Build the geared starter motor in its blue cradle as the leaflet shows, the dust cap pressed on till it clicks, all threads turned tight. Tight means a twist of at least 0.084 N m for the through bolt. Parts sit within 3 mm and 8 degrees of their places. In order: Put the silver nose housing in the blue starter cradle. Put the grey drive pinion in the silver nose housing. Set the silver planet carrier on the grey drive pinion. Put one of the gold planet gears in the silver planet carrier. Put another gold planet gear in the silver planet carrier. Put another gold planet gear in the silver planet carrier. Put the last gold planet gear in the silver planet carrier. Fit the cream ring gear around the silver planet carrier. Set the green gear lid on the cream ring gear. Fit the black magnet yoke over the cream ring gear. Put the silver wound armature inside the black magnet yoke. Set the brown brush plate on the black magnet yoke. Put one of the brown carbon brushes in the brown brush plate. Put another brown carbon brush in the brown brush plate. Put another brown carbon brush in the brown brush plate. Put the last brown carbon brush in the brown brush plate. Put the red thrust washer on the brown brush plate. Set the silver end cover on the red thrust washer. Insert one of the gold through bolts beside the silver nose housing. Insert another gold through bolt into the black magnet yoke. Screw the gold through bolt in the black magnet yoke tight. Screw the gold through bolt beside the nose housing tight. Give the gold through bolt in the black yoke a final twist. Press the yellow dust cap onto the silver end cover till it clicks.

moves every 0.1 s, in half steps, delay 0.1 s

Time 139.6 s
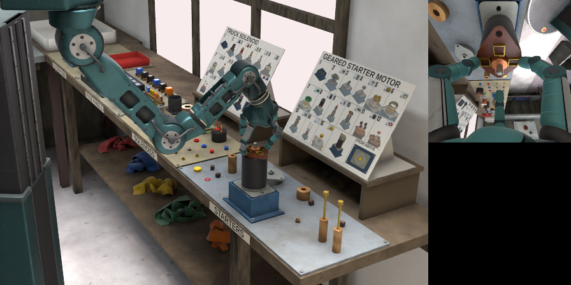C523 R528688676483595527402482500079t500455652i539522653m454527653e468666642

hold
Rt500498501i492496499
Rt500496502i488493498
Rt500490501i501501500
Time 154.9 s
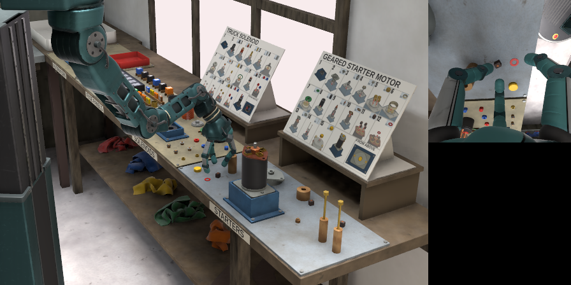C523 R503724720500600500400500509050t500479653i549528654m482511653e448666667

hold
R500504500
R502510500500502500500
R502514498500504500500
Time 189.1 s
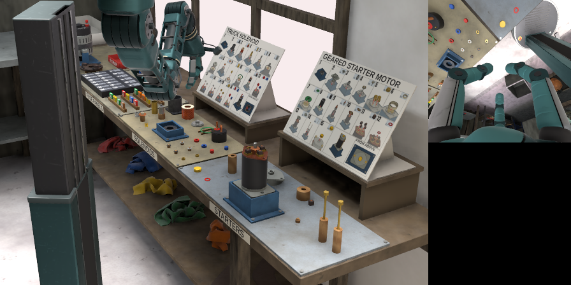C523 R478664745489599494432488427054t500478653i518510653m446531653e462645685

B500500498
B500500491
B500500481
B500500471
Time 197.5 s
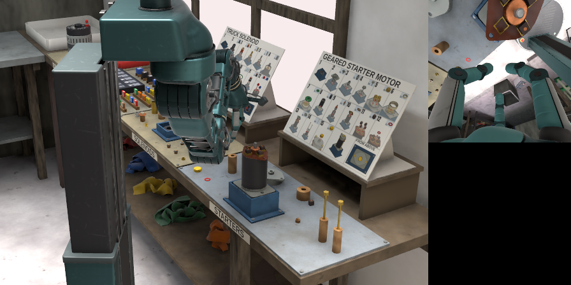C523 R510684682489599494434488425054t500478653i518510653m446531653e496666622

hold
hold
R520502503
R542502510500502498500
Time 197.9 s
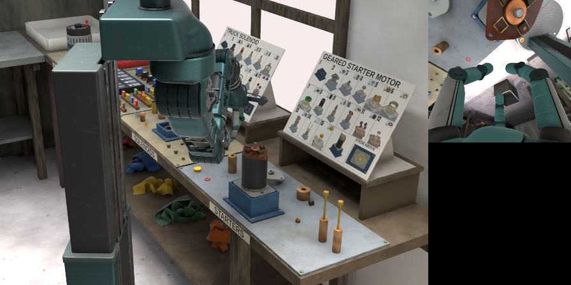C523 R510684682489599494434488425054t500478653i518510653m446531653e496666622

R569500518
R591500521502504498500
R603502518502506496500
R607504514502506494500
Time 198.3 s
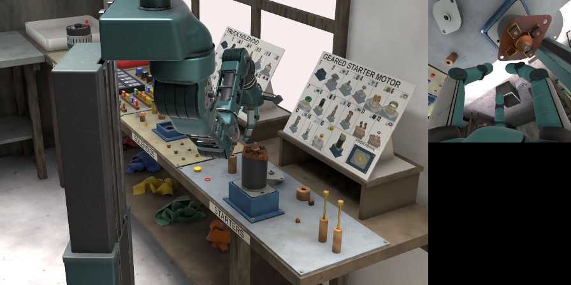C523 R524684685490599494433489427054t500478653i518510653m446531653e503662623

R606508502502506494500
R605514488504506494500
R602520471504508494500
R596528461502508496500
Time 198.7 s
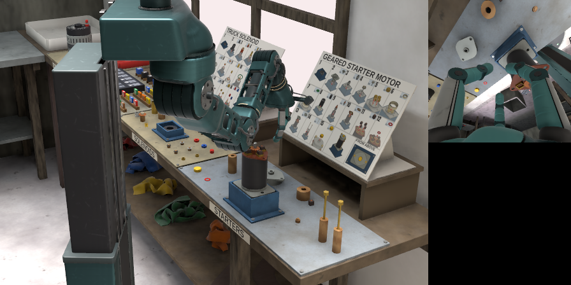C523 R548686686493600496429492430054t500478653i518510653m446531653e514657623

R586544459502506496500
R574560460502506494500
R558578467502506494500
R541594476502506494500
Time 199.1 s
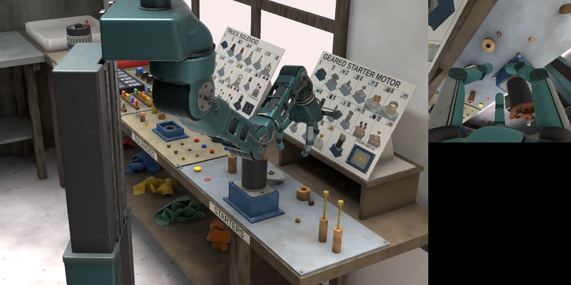C523 R567695677496600498425496434054t500478653i518510653m446531653e522660616

R525600485502506496500
R515596491502506496500
R506578494
R502554498502502496500
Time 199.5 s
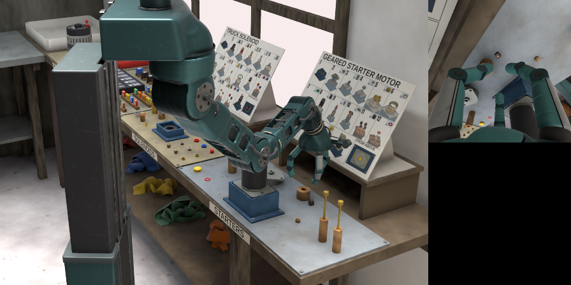C523 R574716674499600499422498437054t500478653i518510653m446531653e522666610

R500526500
hold
hold
hold
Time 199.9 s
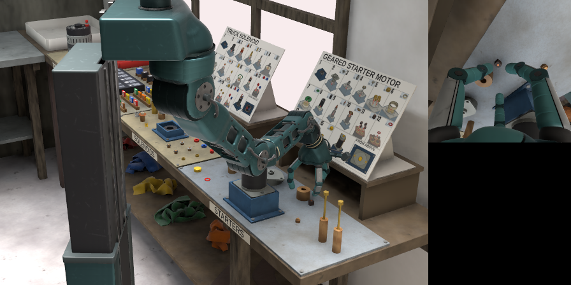C523 R574724673500600500422500438054t500478653i518510653m446531653e521667609

R500500500
Ri504502499m510494500
hold
Ri505503500m509495501
Rm507496501
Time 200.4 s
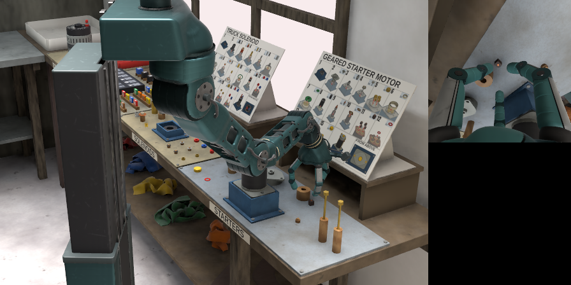C523 R574724673500600500422500438050t500478653i521512652m454527653e521667609

Rm507496501
Rm507496501
Rm507496500
Rm507496500
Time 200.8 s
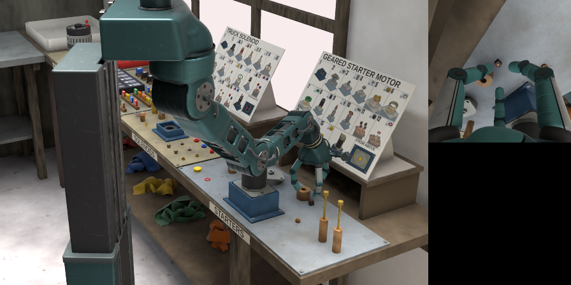C523 R574724673500600500422500438046t500478653i523513653m462522654e521667609

Rm507496500
Rm507496500
Rm507496500
Rm507496499
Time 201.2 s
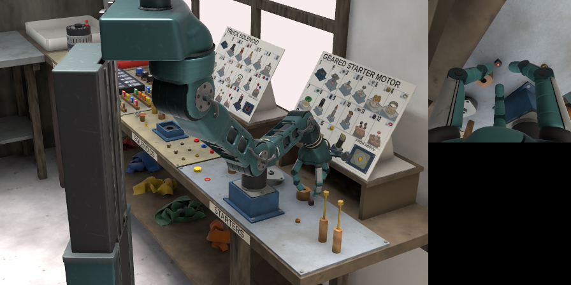C523 R574724673500600500422500438039t500478653i523514653m470517654e521667609

Rm507496499
R500502498m507496499
R502504496m506496499
R502508496
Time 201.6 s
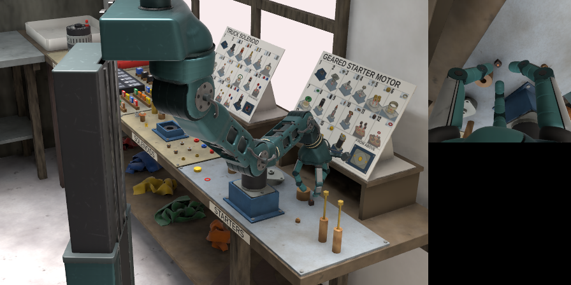C523 R574724673500600500422500438033t500478653i523514653m478513653e521667609

R502514498500500502500
R502518498
R500520500
R500522500
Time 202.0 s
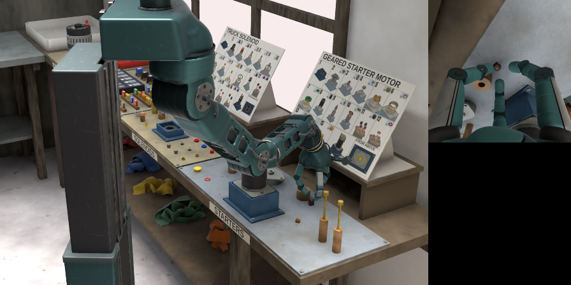C523 R575727673500600500422499438031t500478653i523514653m481511653e522667609

R500522500
R500518500
R500516500
R500512500
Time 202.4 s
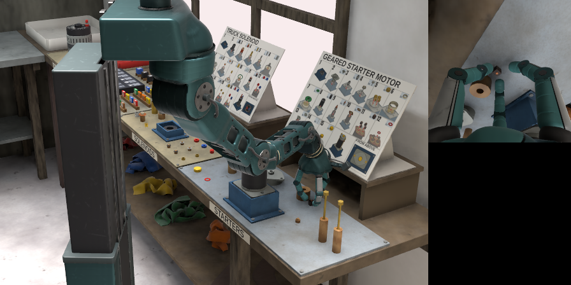C523 R575732673499600500422499438031t500478653i523514653m481511653e522667609

R500510500
R500508500
R500508500
R500506500
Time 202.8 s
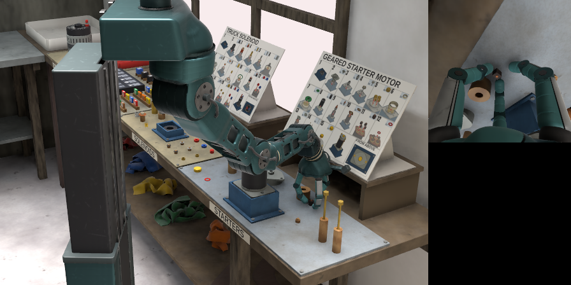C523 R575734673500600500422500438031t500478653i523514653m481511653e522666610

hold
hold
Rt500507500m504498501
hold
Rt500506500m505497500
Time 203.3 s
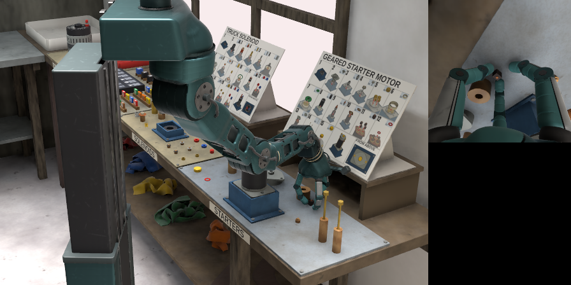C523 R575734673500600500422500438027t500482653i523514653m482510653e522666610

Rm505497499
Rt500503499m506496498
Rt500504499m508495497
Rt500506498m509495496
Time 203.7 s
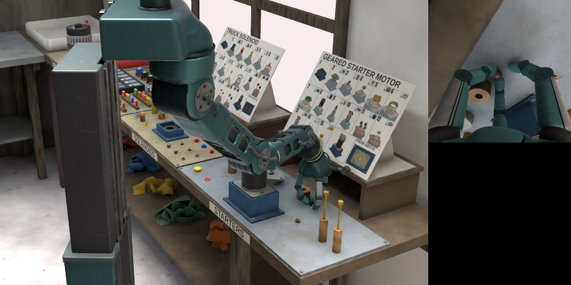C523 R575734673500600500422500438023t500485653i523514653m486508654e522666610

Rt500507497m509495495
Rt500507496
Rt500507496
hold
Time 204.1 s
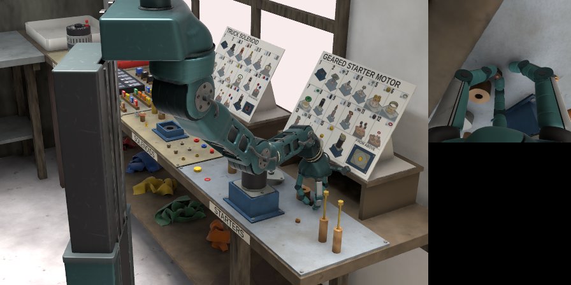C523 R575734673500600500422500438022t500486652i523514653m486508653e522666610

hold
R500496500
R500484500e498486498
R500466498e498470498
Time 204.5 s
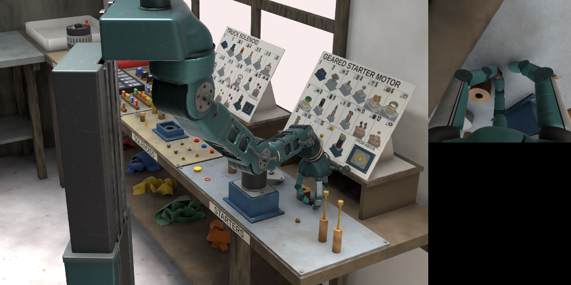C523 R575734673500600500422500438022t500486652i523514653m486508653e522666610

R500452500e498460498
R500452498e498460498
R500456500e500460500
R500462500e500462500
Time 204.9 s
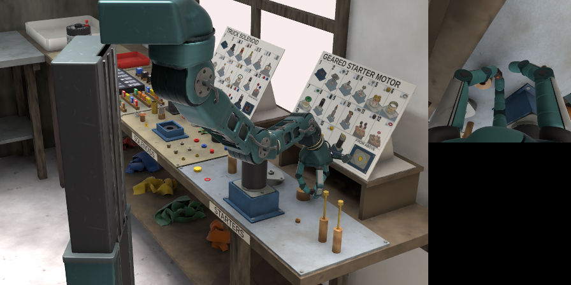C523 R575724673500600500422500438022t500486652i523514653m486508653e522659609

R500464500e500462500
R500464500e500462500
R500470500e500460500
R500484500e500470502
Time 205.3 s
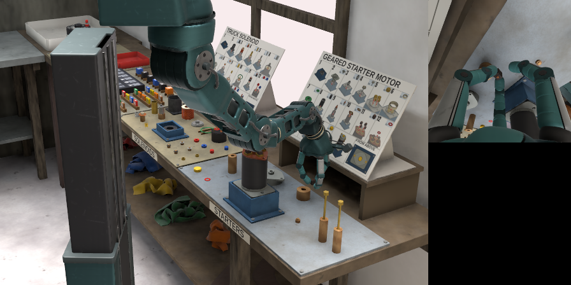C523 R575716673500600500422500438022t500486652i523514653m486508653e522650609

Re500486500
hold
R500498500
hold
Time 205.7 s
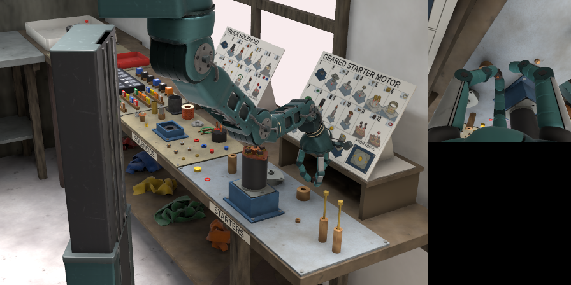C523 R575715673500600500422500438022t500486652i523514653m486508653e522646610

hold
R496500494500504500500
R495504486500510500500
R491506479500520500500
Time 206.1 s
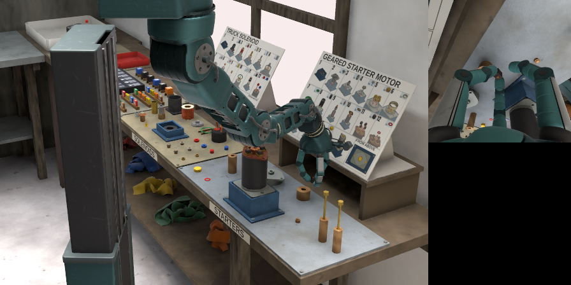C523 R574715672500600500420500439022t500486652i523514653m486508653e522647609

R487508473500528500500
R486510471500532498500
R486510471500534498500
R485508473500536500500
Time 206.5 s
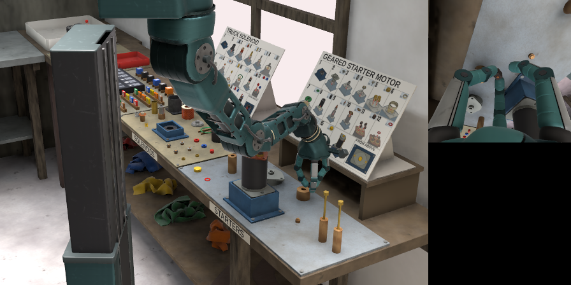C523 R572717666500600500409500458022t500486652i523514653m486508653e518652605

R487508473498536500500
R489508475498534500500
R489506477500534500500
R487508475500534500500
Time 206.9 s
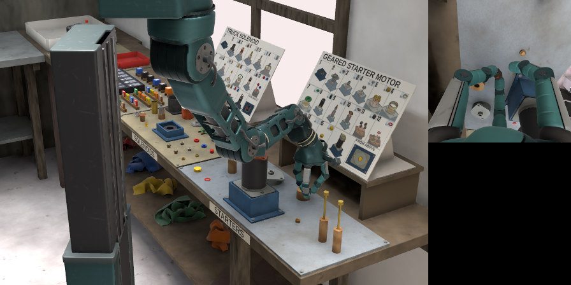C523 R569718661501600500401501484022t500486652i523514653m486508653e515655603

R487508475500534500500
R489506477500536500500
R489506477498536502500
R489508477498534502500
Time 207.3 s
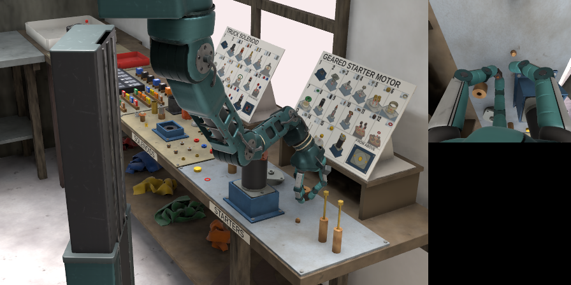C523 R566720655501600500401500511022t500486652i523514653m486508653e513657602

R491508479500534500500
R489508477500534500500
R489506477498534500500
R489506477498534500500
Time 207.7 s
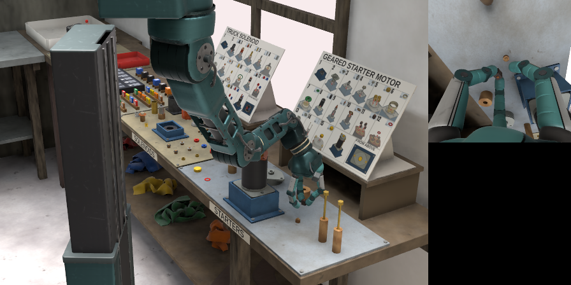C523 R564722650500600500407500537022t500486652i523514653m486508653e512657602

R487506477500534500500
R487508475500536500500
R489508475500536500500
R487508473500534502500
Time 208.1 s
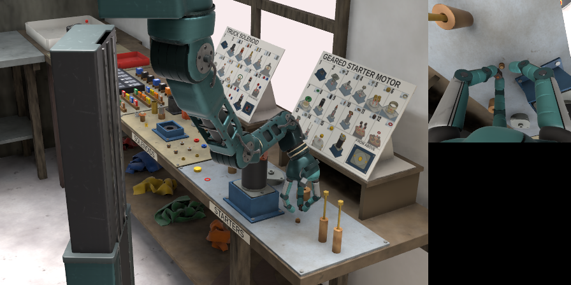C523 R561723645501600500420501560022t500486652i523514653m486508653e511658601

R488508471500534502500
R488510471500534500500
R486510471498532500500
R487508475498526500500
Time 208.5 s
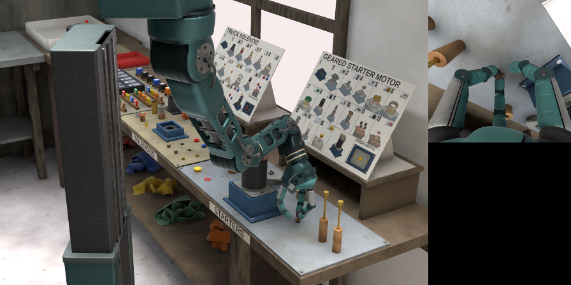C523 R559726639500600500438500579022t500486652i523514653m486508653e511659599

R491506479500518500500
R495504488500510502500
hold
R500500500500500500500
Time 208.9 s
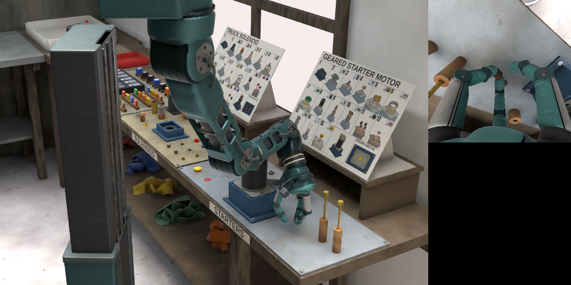C523 R557727635500600500448500586022t500486652i523514653m486508653e511660597

hold
hold
R500506500
R500518500
R500526500
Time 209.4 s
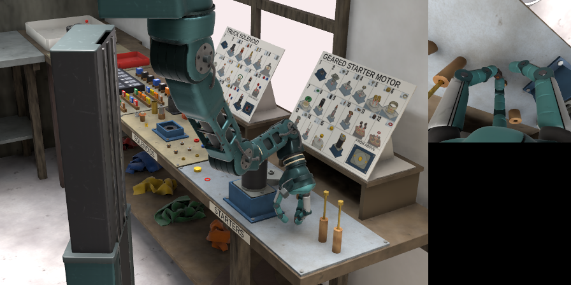C523 R557727635500600500448500585022t500486652i523514653m486508653e511660597

R500526500
R500524500
R500518500
R500510500
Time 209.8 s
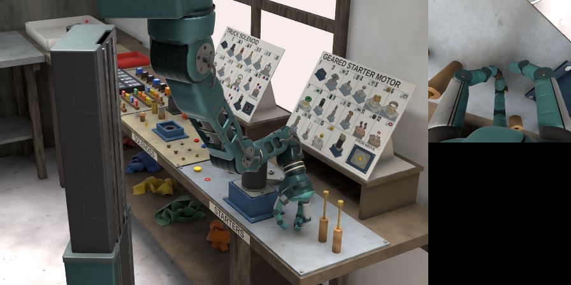C523 R557733635500600500448500585022t500486652i523514653m486508653e511660598

hold
hold
Rt500494500m496502500
Rt500495499
